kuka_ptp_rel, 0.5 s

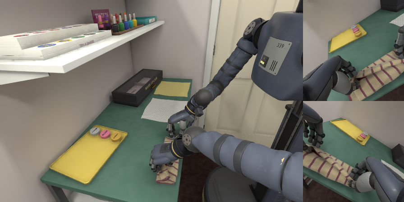R joints 26 6 -59 103 -6 -90 73, 471 52 497, 3 17 -98, 98 -18 0, 7, tips 15 36 125, 21 58 126, 4 59 125, -13 57 122, -28 61 109. L joints 62 58 -89 106 45 -39 54, 527 206 507, -5 -17 -98, -97 24 0, 16, tips 15 -30 124, 21 -61 125, 4 -62 125, -13 -63 121, -28 -64 109. Torso joints 729. Base. Camera 524 623 1021, 8 -86 -50, -100 -6 -6

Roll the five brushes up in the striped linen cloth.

R: GRIP(0.0)
R: SET_thumb({thumb_x 0.1, thumb_y 6.6, thumb_z -0.7})
R: SET_index({index_x 0.1, index_y -7.2, index_z -0.5})
R: SET_middle({middle_x 0.0, middle_y -7.9, middle_z 0.4})
R: SET_ring({ring_x -0.1, ring_y -7.9, ring_z -0.8})
R: SET_little({little_x -0.7, little_y -7.5, little_z 0.1})
L: PTP_REL {A1 -0.17, A2 0.30, A3 0.04, A4 0.38, A5 -0.25, A6 -0.01, A7 0.18}
L: GRIP(0.0)
L: SET_thumb({thumb_x 0.0, thumb_y -5.9, thumb_z 0.0})
L: SET_index({index_x 0.0, index_y 8.3, index_z 0.3})
L: SET_middle({middle_x 0.0, middle_y 7.4, middle_z 0.1})
L: SET_ring({ring_x 0.0, ring_y 7.4, ring_z 0.1})
L: SET_little({little_x 0.5, little_y 7.7, little_z 0.1})
